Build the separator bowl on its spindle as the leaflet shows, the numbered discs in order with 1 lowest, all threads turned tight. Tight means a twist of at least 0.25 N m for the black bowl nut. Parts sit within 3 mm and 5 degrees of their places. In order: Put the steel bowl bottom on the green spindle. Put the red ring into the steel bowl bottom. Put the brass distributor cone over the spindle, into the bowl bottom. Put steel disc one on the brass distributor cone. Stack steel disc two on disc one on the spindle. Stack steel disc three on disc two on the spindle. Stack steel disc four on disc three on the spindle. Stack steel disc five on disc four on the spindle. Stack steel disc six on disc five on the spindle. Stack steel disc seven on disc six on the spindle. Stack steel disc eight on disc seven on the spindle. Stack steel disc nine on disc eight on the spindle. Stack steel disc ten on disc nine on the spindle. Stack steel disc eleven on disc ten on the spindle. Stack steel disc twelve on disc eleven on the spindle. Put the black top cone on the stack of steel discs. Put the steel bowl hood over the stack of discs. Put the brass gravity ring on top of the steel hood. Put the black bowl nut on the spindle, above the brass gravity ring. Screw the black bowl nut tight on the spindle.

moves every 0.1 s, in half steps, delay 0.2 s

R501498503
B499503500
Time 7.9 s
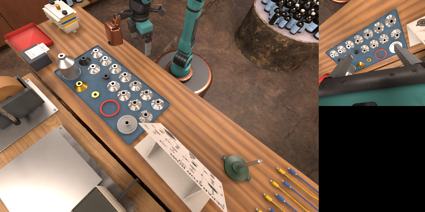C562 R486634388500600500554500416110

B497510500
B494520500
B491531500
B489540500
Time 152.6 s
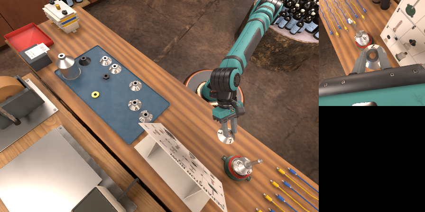C562 R585660300531573439411500455030

R601472417
R599484416
R587504428498500500500
R569522443
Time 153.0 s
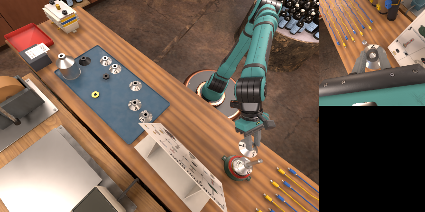C562 R602654286531572438410500455030

R544536466
R522538484
R507526497
hold
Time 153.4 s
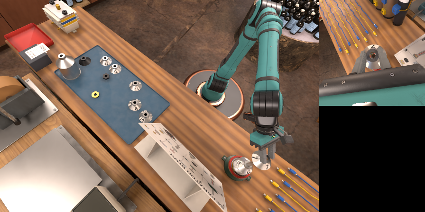C562 R613658276531571437410500455030

hold
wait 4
R499496506
hold
hold
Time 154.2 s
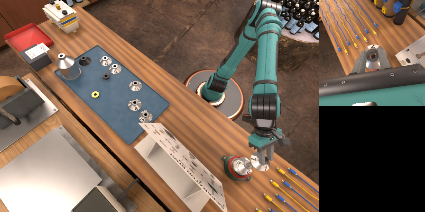C562 R613661276531571437411500455030

hold
hold
R502506502
R502516500
R502522502
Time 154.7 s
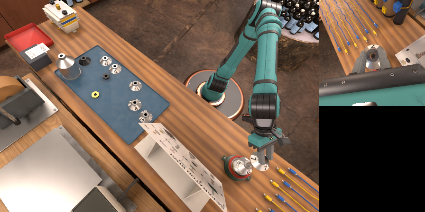C562 R613661276531571437411500455030

R499522504
R499522506
R501520504
R499512504
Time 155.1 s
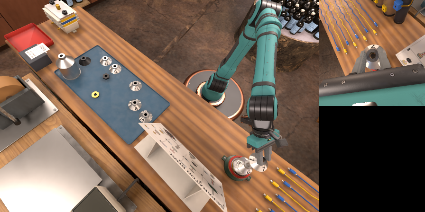C562 R613665276531571437411500455030

R499504506
hold
hold
R501514504505500503500
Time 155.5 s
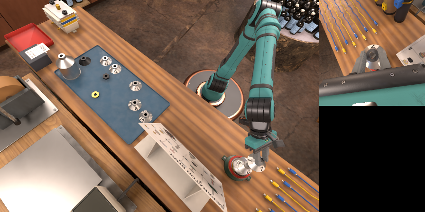C562 R613667276532571437411500455030

R502532502511500506500
R502554500513500507500
R502568500511500504500
R502578500
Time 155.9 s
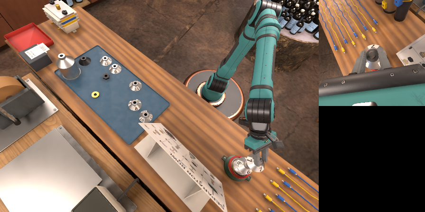C562 R613670276530573439411500455030

R502580502
R502564502
R501540504
hold
